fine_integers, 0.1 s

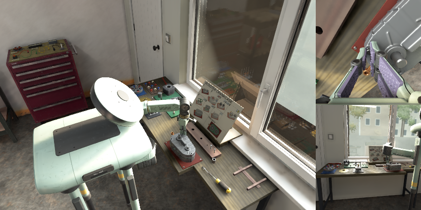R 607 211 101, 0 0 -100, -78 -63 0, 6. Base. Camera -6 -764 1209, 32 73 -60, 90 -43 -4
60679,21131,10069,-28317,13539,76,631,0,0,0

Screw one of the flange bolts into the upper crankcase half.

60753,20946,9869,-23794,20541,-38,0,10,3,1
